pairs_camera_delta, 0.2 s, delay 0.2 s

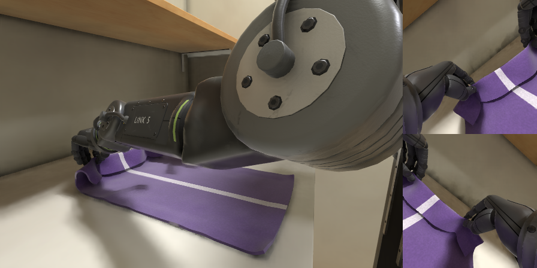R -159 28 632, -48 83 29, -81 -54 22, 0, tips 14 36 103, 18 47 107, 1 44 105, -11 39 102, -23 40 92. L -242 59 501, -34 76 56, 72 59 -37, 0, tips 14 -36 103, 18 -47 106, 1 -47 105, -11 -40 102, -24 -41 92. Base. Camera 220, -1 -97 -22

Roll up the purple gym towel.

R: position x=+19 y=+1 z=-11 rotation rx=+5.7 ry=-2.3 rz=+15.4 thumb thumb_x=+5 thumb_y=+36 thumb_z=-25 index index_x=-3 index_y=-28 index_z=-14 middle middle_x=+3 middle_y=-11 middle_z=-6 ring ring_x=+0 ring_y=+1 ring_z=+0 little little_x=+0 little_y=+0 little_z=+0 | L: position x=+22 y=+2 z=-12 rotation rx=+9.7 ry=-4.5 rz=+12.2 thumb thumb_x=+5 thumb_y=-35 thumb_z=-24 index index_x=-2 index_y=+25 index_z=-13 middle middle_x=+3 middle_y=+13 middle_z=-6 ring ring_x=+0 ring_y=+1 ring_z=+0 little little_x=+0 little_y=+0 little_z=+0 | base forward=+0 left=+0 turn_left=+0.0
